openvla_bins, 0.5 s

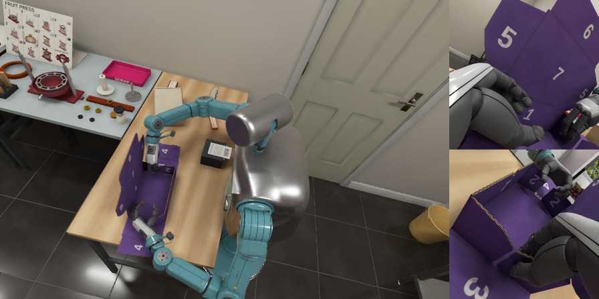R -337 87 1190, -17 62 77, -5 77 -63, 0, tips 16 40 124, 21 52 124, 4 52 125. L -317 232 1027, 3 -69 73, 93 28 23, 31, tips 16 -23 125, 21 -69 125, 4 -70 125. Base. Camera 1070, 16 -61 -77

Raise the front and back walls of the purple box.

128 129 131 128 130 128 0 128 128 128 128 128 128 128 128 128 128 128 131 129 128 129 89 127 128 127 128 128 128 128 128 128 128 128 128
